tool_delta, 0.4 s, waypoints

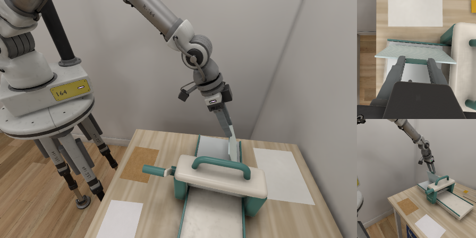R 148 358 379, 43 89 -10, -23 0 -97, 40. Camera 550, -1 65 76, 100 1 0

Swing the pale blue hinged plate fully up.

R570500530500497500494
